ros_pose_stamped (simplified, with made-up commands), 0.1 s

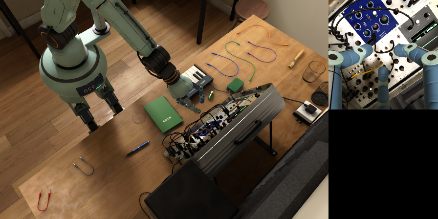R 579 215 271, 59 25 -76, 66 40 64, 38, tips 0 -27 147, 23 14 146, -24 14 146. Base. Camera 880 -187 1099, -39 31 -87, 66 75 -3
pose: {position: {x: 0.5787, y: 0.2151, z: 0.2709}, orientation: {x: 0.474, y: 0.810, z: 0.276, w: 0.205}}
gripper: {position: 0.0380}
thumb: {thumb_x: 0.0000, thumb_y: -0.0270, thumb_z: 0.1468}
index: {index_x: 0.0230, index_y: 0.0136, index_z: 0.1463}
middle: {middle_x: -0.0236, middle_y: 0.0136, middle_z: 0.1464}
base: {forward: 0.0000, left: 0.0000, turn_left: 0.000}

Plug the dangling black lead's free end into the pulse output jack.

pose: {position: {x: 0.5801, y: 0.2119, z: 0.2715}, orientation: {x: 0.447, y: 0.836, z: 0.250, w: 0.199}}
gripper: {position: 0.0376}
index: {index_x: 0.0231, index_y: 0.0137, index_z: 0.1462}
middle: {middle_x: -0.0237, middle_y: 0.0137, middle_z: 0.1463}
